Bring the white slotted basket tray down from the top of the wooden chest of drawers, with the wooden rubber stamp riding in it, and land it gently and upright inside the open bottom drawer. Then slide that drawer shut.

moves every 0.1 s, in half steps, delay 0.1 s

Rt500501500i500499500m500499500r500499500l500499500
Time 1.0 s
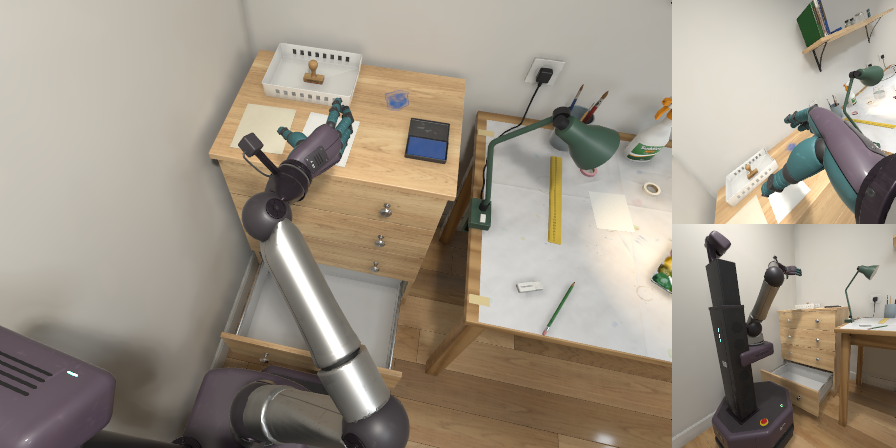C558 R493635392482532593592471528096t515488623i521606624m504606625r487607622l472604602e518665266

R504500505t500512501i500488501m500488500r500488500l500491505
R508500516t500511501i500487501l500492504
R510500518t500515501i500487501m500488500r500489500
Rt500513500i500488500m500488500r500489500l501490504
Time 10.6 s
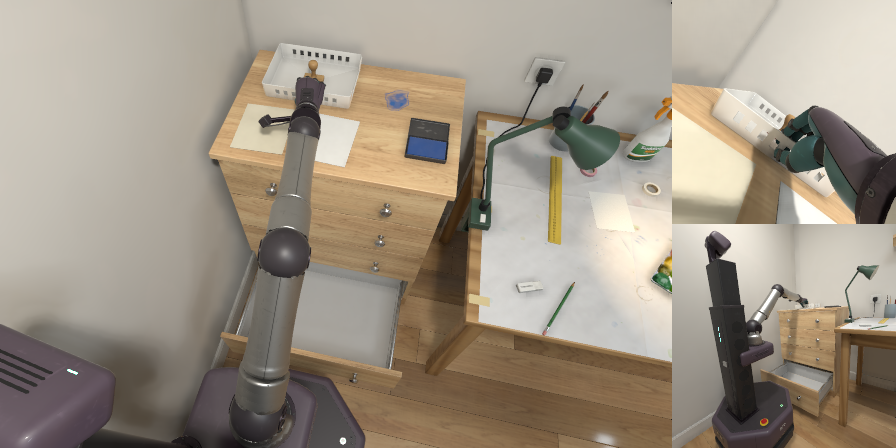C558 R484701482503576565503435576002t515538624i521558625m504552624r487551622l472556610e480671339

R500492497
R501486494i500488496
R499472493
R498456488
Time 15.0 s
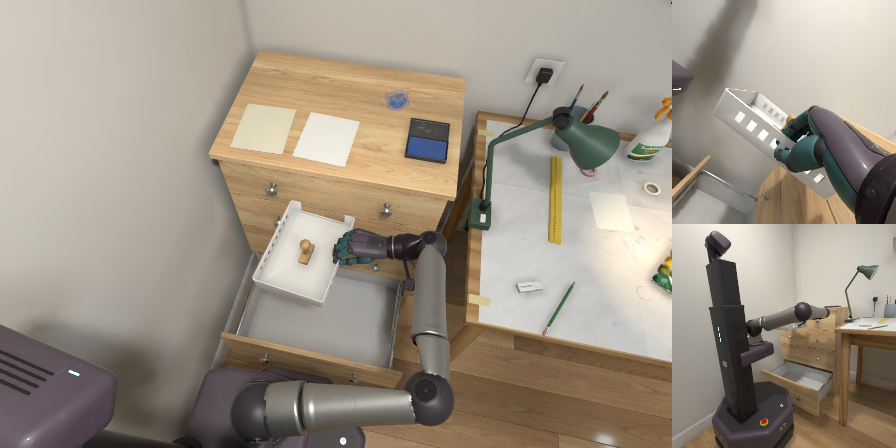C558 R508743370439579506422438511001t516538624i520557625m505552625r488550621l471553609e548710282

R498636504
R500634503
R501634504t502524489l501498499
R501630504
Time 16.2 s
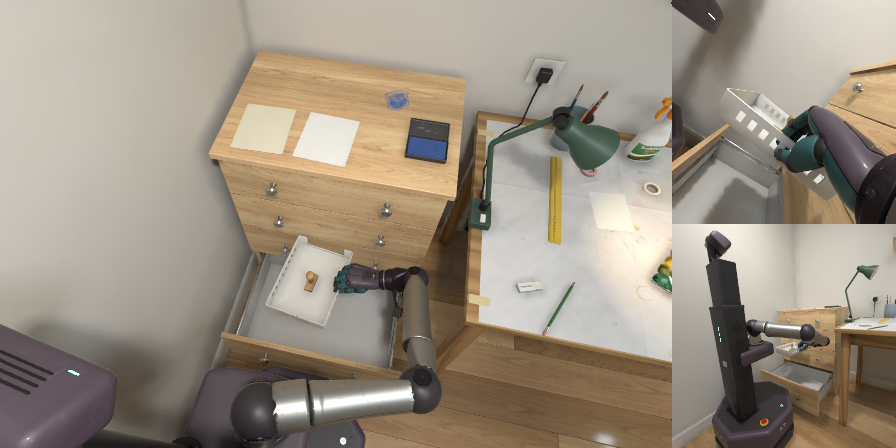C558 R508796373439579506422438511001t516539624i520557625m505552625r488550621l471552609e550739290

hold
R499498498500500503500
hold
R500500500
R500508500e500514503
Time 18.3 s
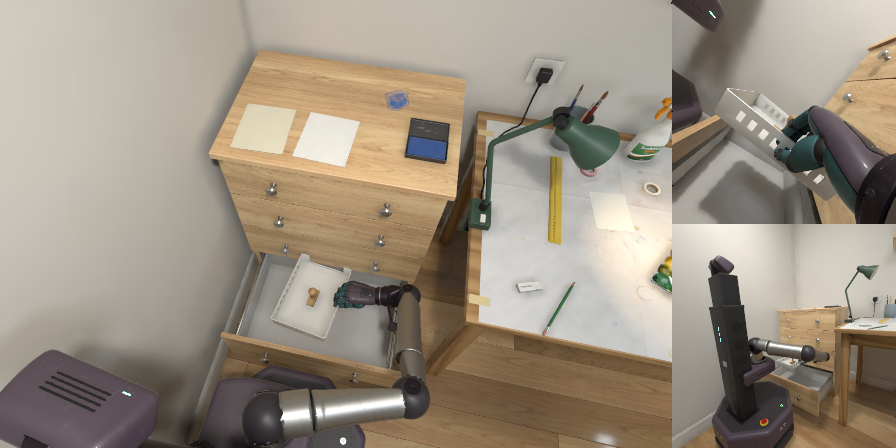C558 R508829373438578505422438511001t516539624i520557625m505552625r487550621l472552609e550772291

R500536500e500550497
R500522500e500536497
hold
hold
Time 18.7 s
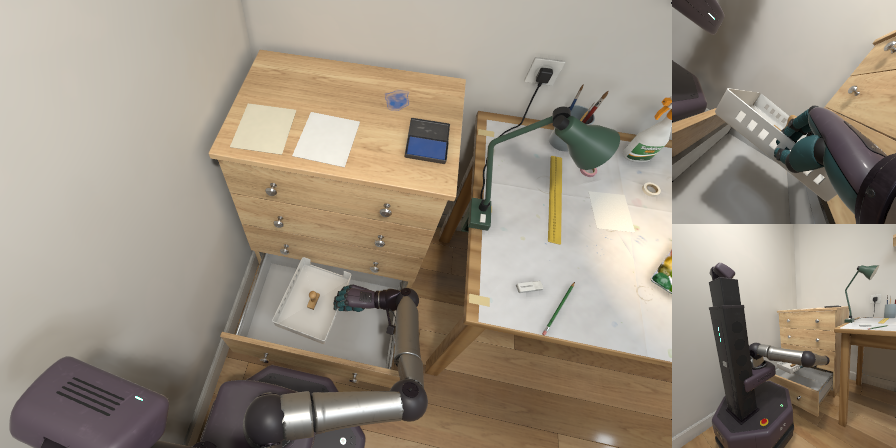C558 R508836373438578505422438511001t516539624i520557625m505552625r488550621l472552609e550780291

hold
hold
Re501488510
Re500460518
Re500440531
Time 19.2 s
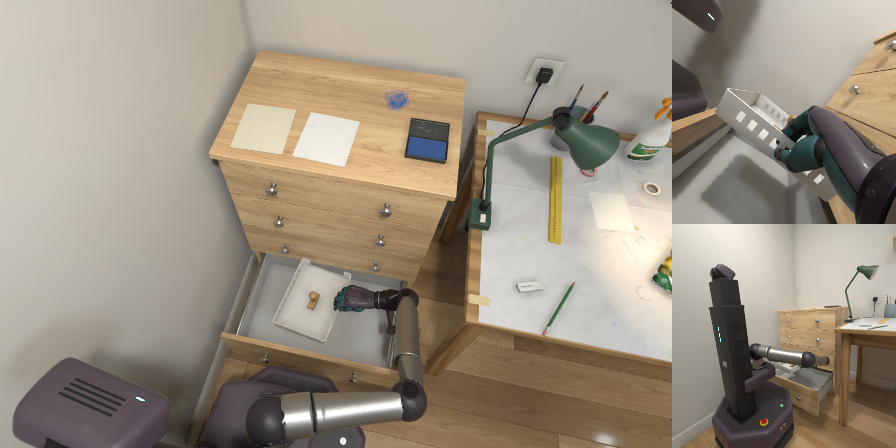C558 R508837373438578505422438511001t516539624i520557625m505552625r488550621l472552609e550780291

hold
hold
hold
R496512508503494503500
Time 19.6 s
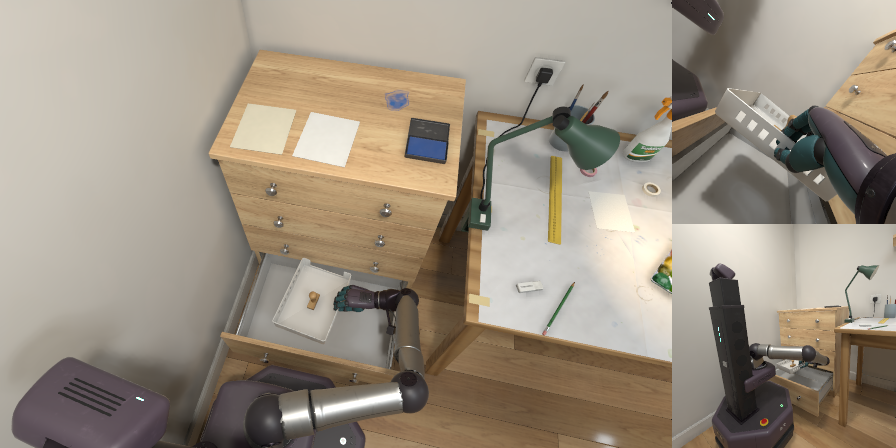C558 R508837373438578505422438511001t516539624i520557625m505552625r488550621l472552609e550772295

R491530518504488502500
R481552527503484500500
R467566530503486500500
R447580531503490500500e464478616
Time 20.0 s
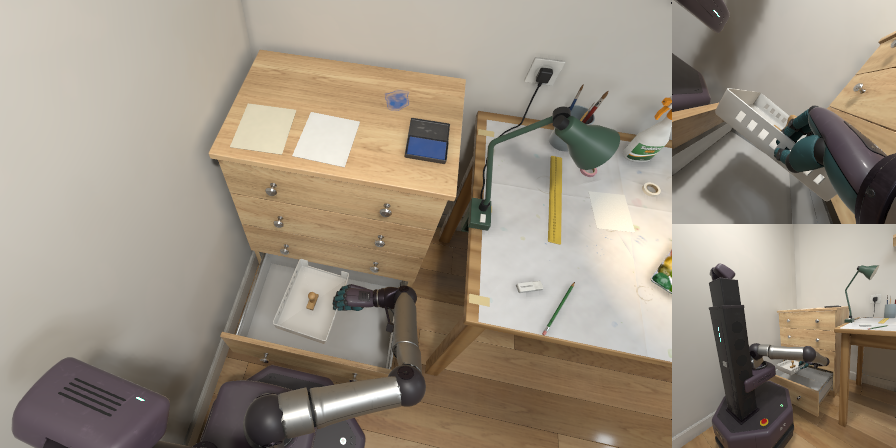C558 R507840374438578503422438507001t516539624i520557625m505552625r488550621l472552609e548776300

R431590529e458472618
R423594530e460498599
R422600526e467552564
R433602519e472578541
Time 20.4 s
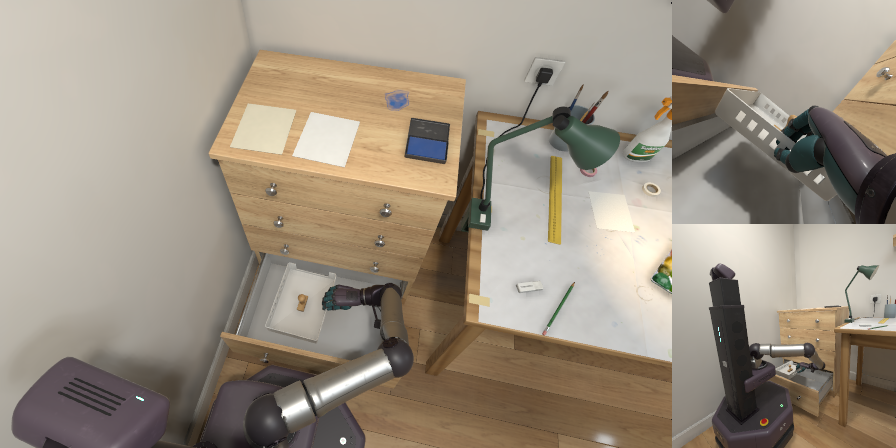C558 R496856380438578500422438502001t516539624i520557625m505552625r488550621l472552609e542775318

R447602515
R468600508
R483594504
R493580501
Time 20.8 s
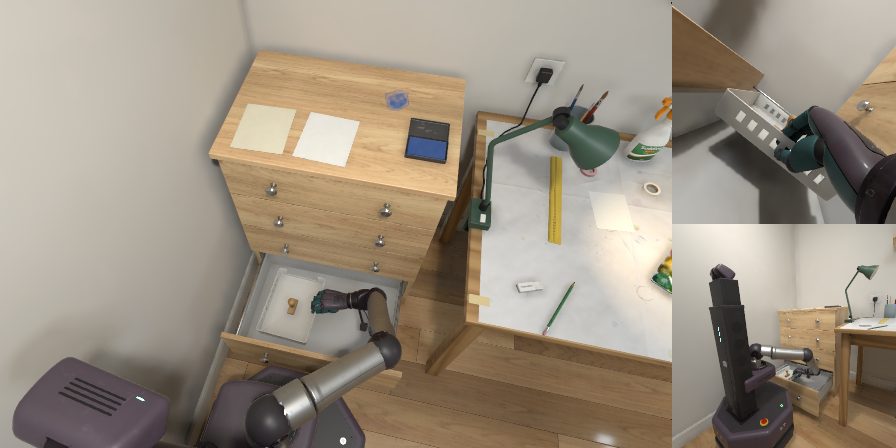C558 R487872383438579501421438502001t516539624i520557625m505552625r488550621l472552609e537789324

R497564500
R500546500
R500532500
R502524499
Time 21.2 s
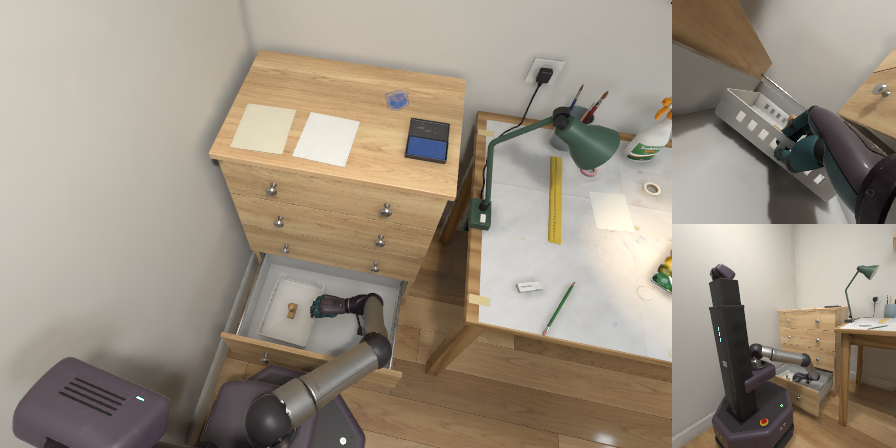C558 R485887383438579501421438502001t516539624i520557625m505552625r488550621l472552609e532799327

R502520499e485514510
Re489508512
R500504500
hold
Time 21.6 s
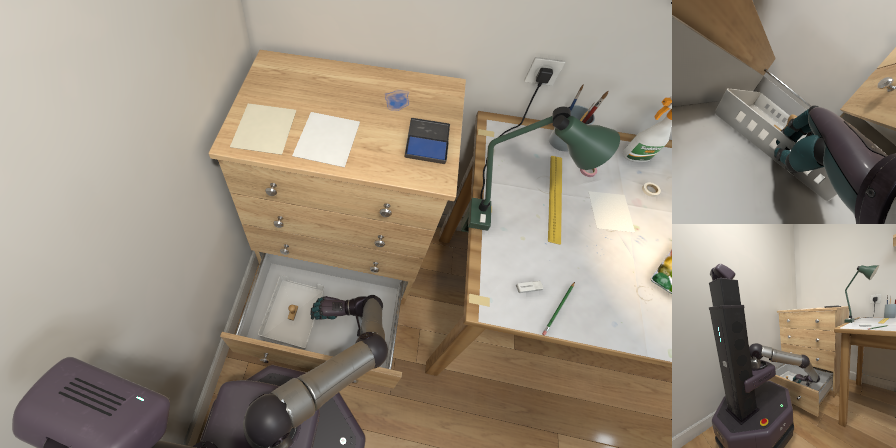C558 R486890383438579501421438502001t516539624i520557625m505552625r488550621l472552609e530802328

hold
hold
R499500498500500500500t500512496i500493498l500499500
R499498498t500499500i500499500m500499500r500499500l500500501
Rt500498500i500502500m500502500r500502500l500502500
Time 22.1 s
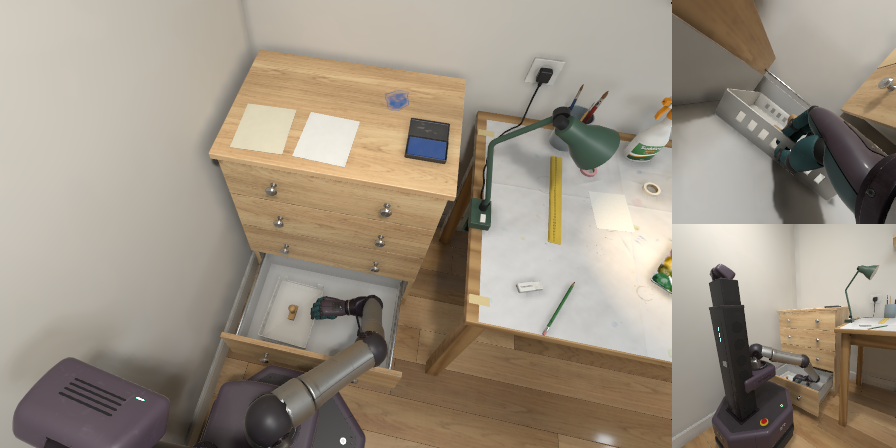C558 R486891383439579501421439502002t515539624i520558625m505552625r488550621l472552609e530802329

R500496500t500496500i500504500m500505500r500505500l500503500
R500496500t500491500i500510500m500514500r500512500l500514500
R500492500t500489500i500511500r500509500l500511500
R500480500t500492500i500505500r500510500l500509500
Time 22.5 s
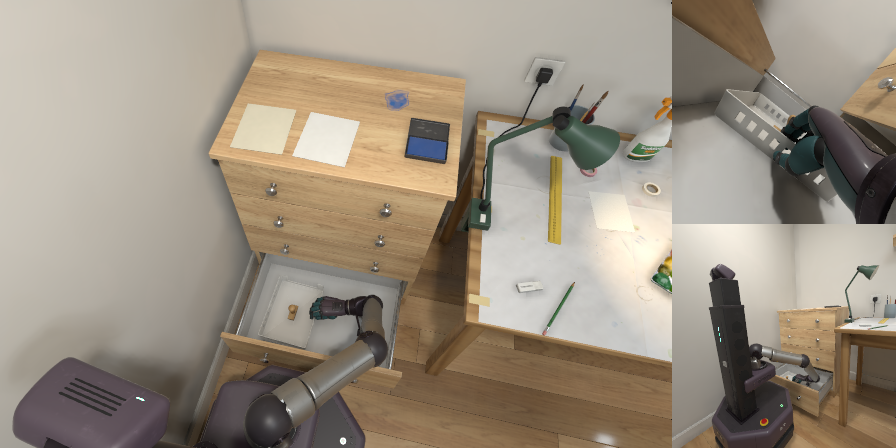C558 R486890383438579501421438502016t515532624i520565625m504561625r488557621l471560610e530801329

R500464500t500497500i500499500r500507501l501506500
R500438500
R503416497t500501500
R508396491500506500500r500501500
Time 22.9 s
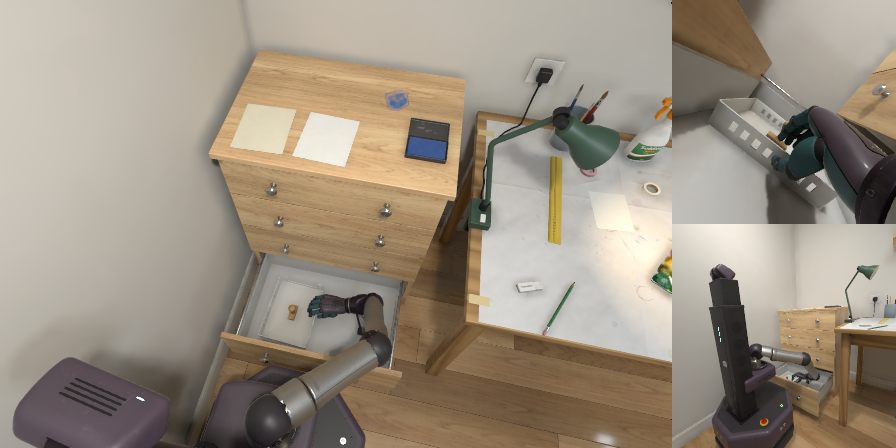C558 R486885383438579501421438502025t515526624i520566625m504566625r488565622l472568610e532797328

R516386482500514503500
R527378470501522504500
R536374459502528506500
R543376449502532506500
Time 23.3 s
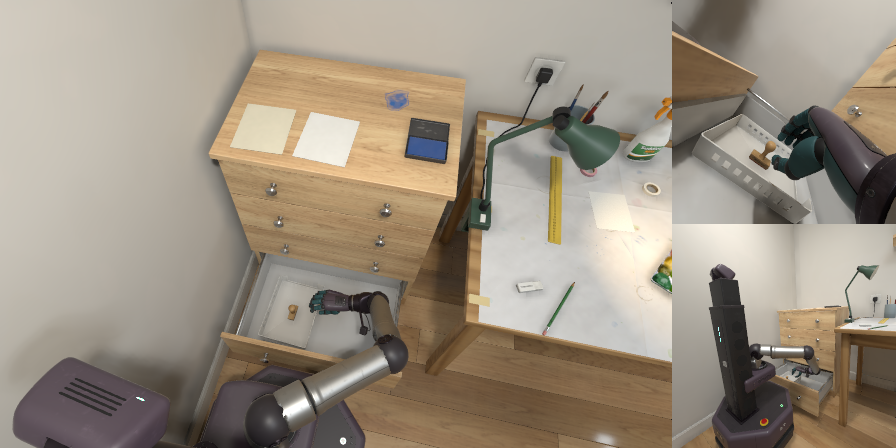C558 R488867381438578505422438507024t515527624i520566625m504566625r488566622l472569610e541780319

R544382437501536507500
R547402422499542508500
R548426408498544510500
R546454396498546510500
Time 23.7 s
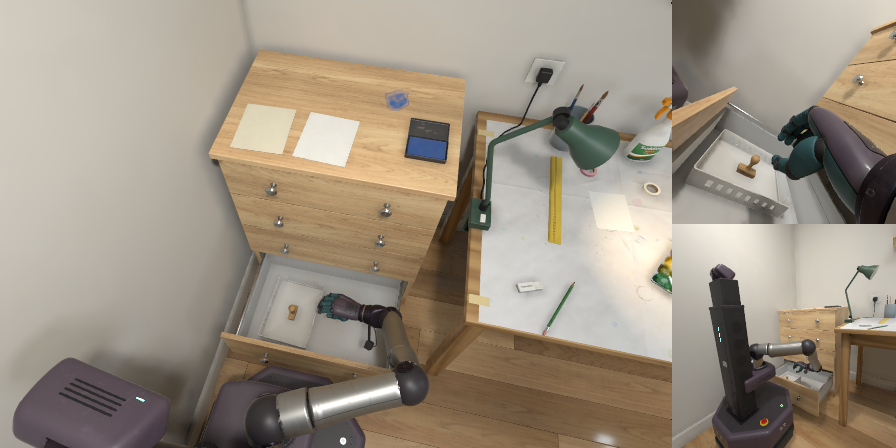C558 R497845370438576521429435526024t515527624i520566625m504566625r488566622l472569610e548764297

R546474389496546511500
R545488385495548509500
R545494385495548509500
R543494383495548509500
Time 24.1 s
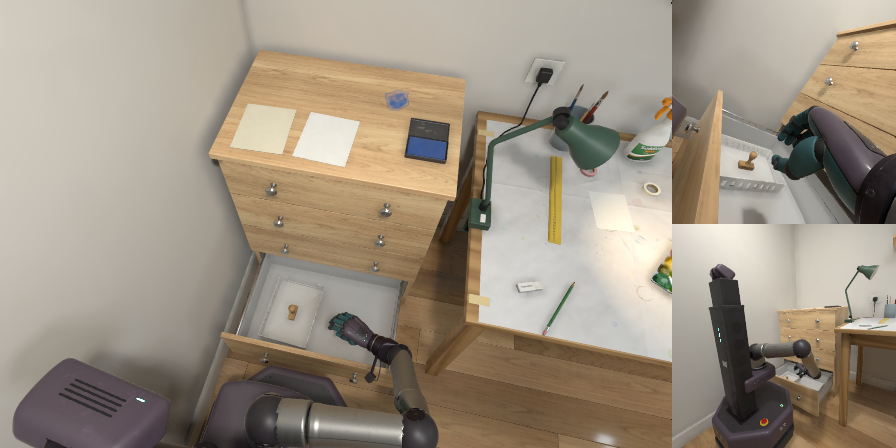C558 R505841354441573534440432543024t515527624i520566625m504566625r488566622l472569610e549757270

R543496383495546509500
R543496383495546509500e443472375
R542498385495546509500e446458410
R543504386495546509500e456450443
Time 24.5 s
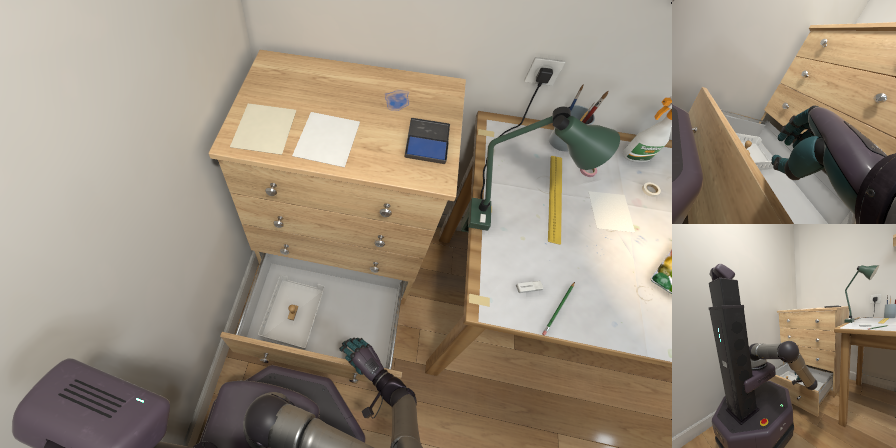C558 R513840335449572548459431560024t515527624i520566625m504566625r488566622l473569610e542753245

R543520392495546509500e471458475
R535554414495538507500e500498503
R524588441497526505500e519546507
R514606470497514503500
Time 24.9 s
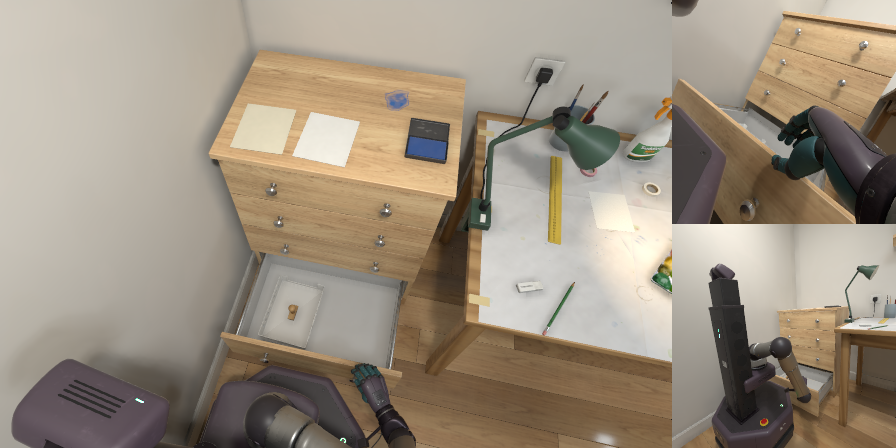C558 R521843317459570558480431570024t515527624i520566625m504566625r488566622l473569610e536746238

R507604489
R502586499
R500566503
R500540503
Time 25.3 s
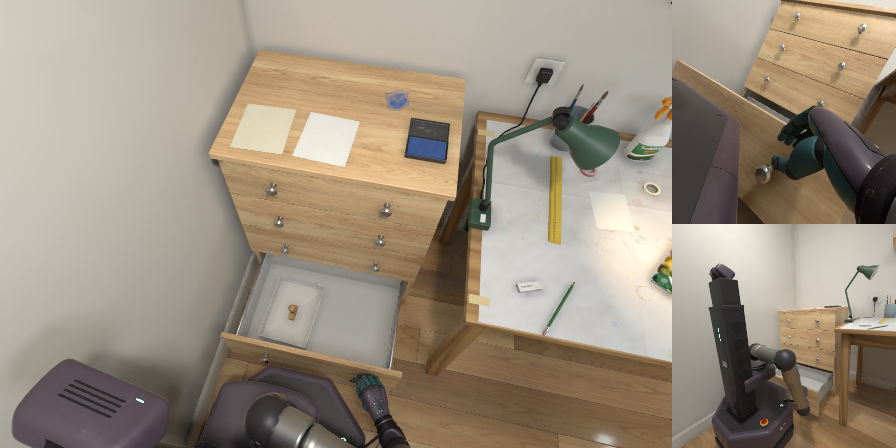C558 R523862314462570560485431571024t515527624i520566625m504566625r488566622l473569610e540761239

hold
hold
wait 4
R498500501
hold
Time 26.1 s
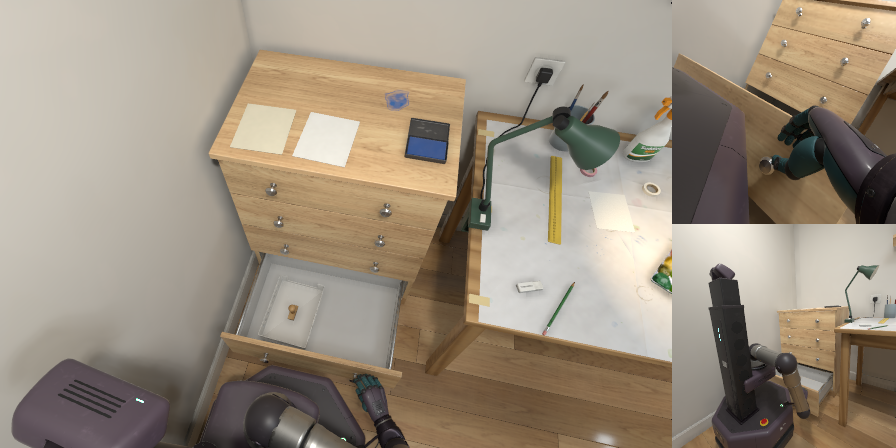C558 R523865314462571559485432572024t515527624i520566625m504566625r488566622l473569610e541765239

hold
R502500514500502500500
R504500530500506500500
R510500549500510500500
R514500564500514500500
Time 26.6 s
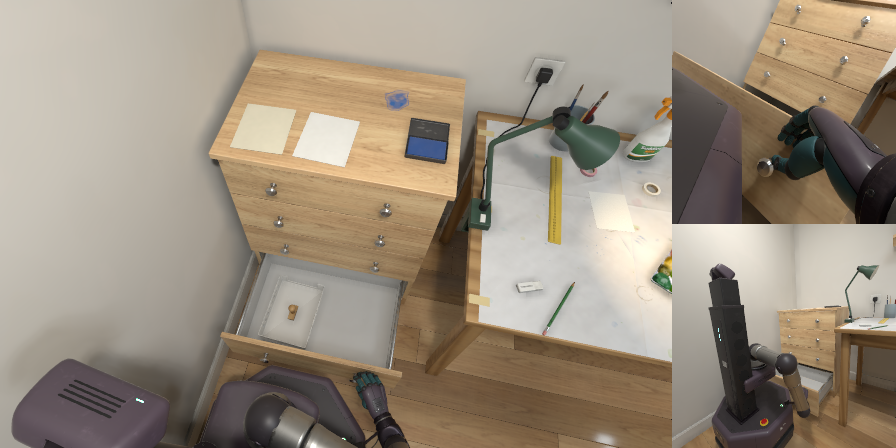C558 R523865317463571560486432572024t515527624i520566625m504566625r488565621l474567609e541766239

R519500586500518500500r499505501
R525500602500520500500r498508502l496505500e512528521
R527500610498522501500m499501500r498509502l496506500e515532527
R529500613498522501500r497511502l495506500
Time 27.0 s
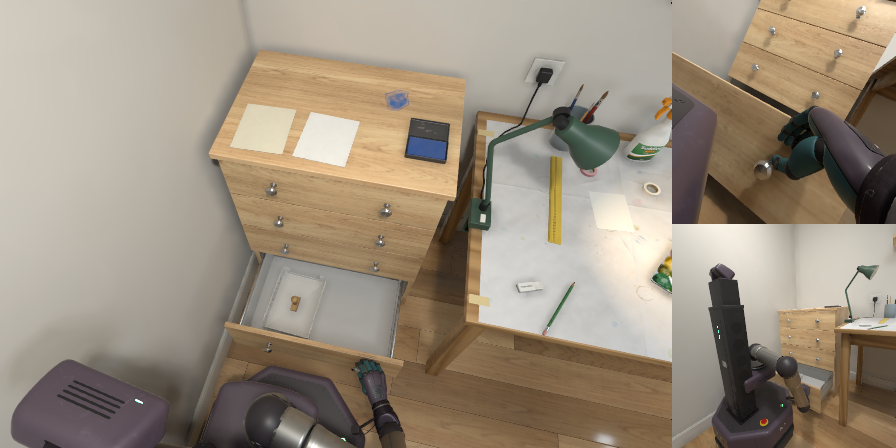C558 R526865330470570565494431572023t515527624i520566625m505565625r490561620l475566609e541769240

R531498615498518501500r497511502
R531498615497516500500r497512502
R532498617497512500500m499503501r496512503l497503501
R532498617500510500500r496513503
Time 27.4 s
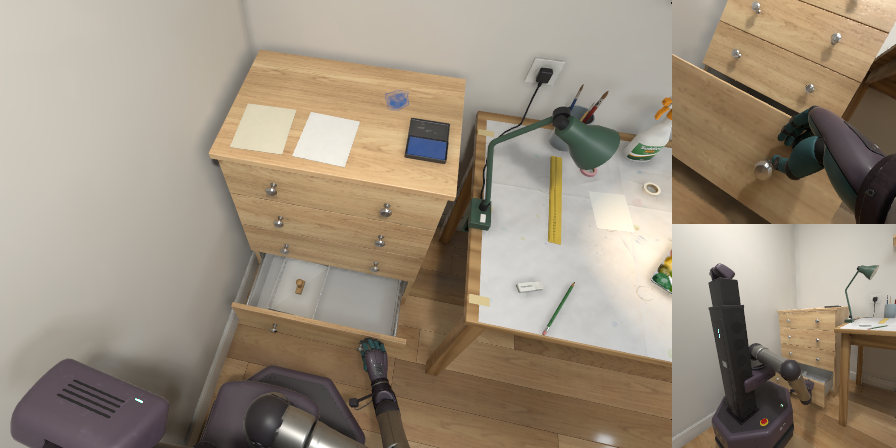C558 R529866346476570567501431573023t515527624i520566625m504564624r489562620l472570609e544776244

R532498617500506500500m499504502r495513503
R532498617r496513502e524526576
R533496615r496514502l499500500
R533496618m499504501
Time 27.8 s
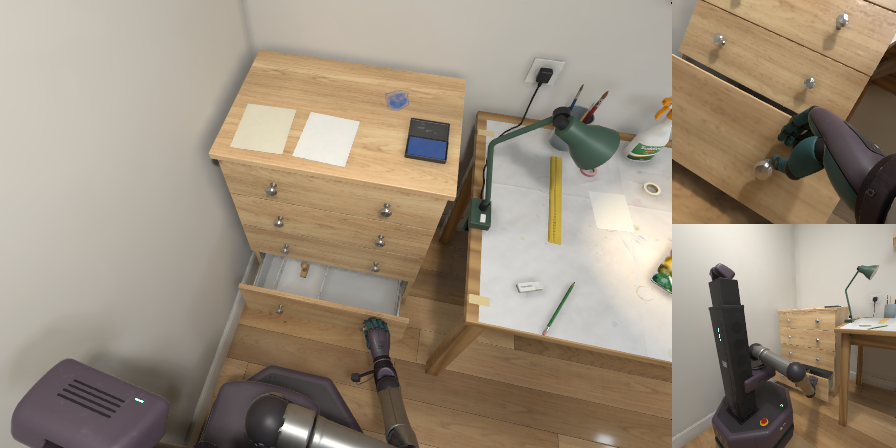C558 R534866366479570568504431573023t515527624i520566625m504565625r487564621l471571610e546782253

R533496618r496514502l501498500
R533496615l502498500
R531496607m500504501r497515502
R528496596
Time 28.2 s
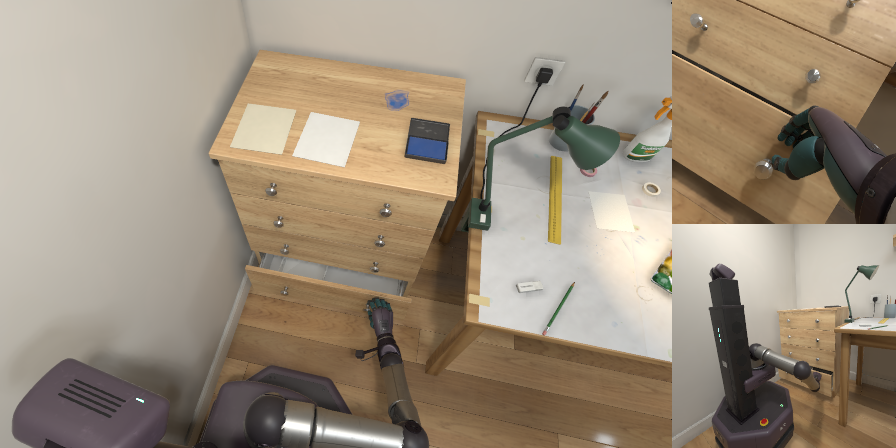C558 R537866383478570568504431573024t515527624i520566625m503566626r487565621l471570610e549786267

R524496582r497515502
R521496569
R516494554m500503500
R515494543
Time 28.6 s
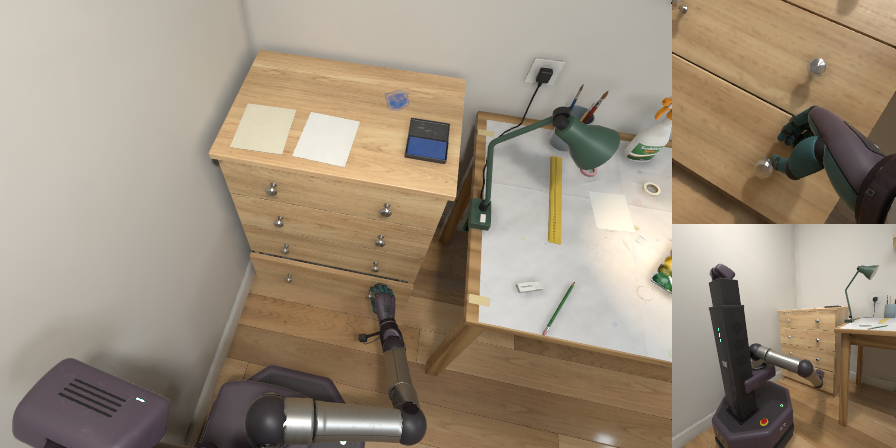C558 R541866397479570568504431573024t515527624i520566625m504567626r487566622l472569610e549789278

R513494534r497514502e501494538
R510494531
R511494529r498514502
R510494528
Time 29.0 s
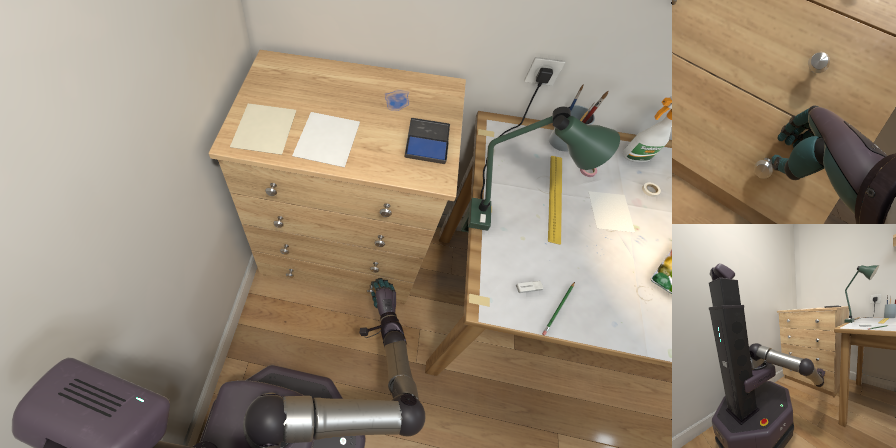C558 R542866402479570568504431573024t515527624i520566625m504567625r487566622l472569610e549789283

Rm500503501
Rr497517502
Rm499507502r496519502
Rr496521503
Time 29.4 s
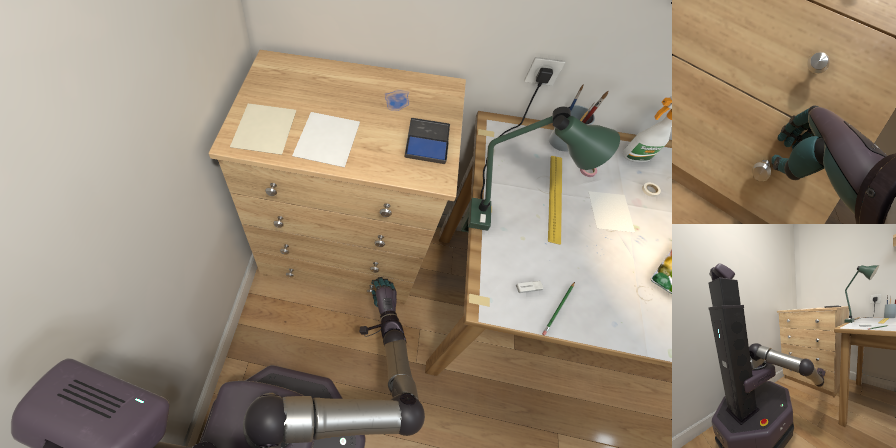C558 R542865403480570569505430572022t515527624i520566625m505563624r488562621l472569610e549790284

Rm498509503r496522503
Rr496523503
R504494505t500488500i501513500m498524502r495535500l500512500
R497488481t500476500i501525500m497535501r496546498l499520500
R490474454t500466500i500533500m497548498r495561491l499531494
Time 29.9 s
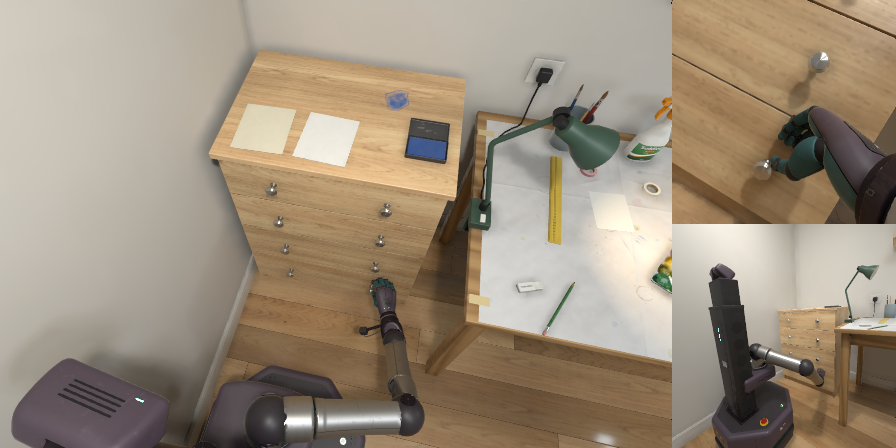C558 R542866402480570568505431572034t515522624i521572625m504568625r488568621l472574610e549790283

R482456432t500471499i500528499m497551492r496556488l499527492
R473444418t500482498m499543489r498547486l501520490
R468430418m501520493l501507496
R466420422m502491504r502497503l500501499e494422421
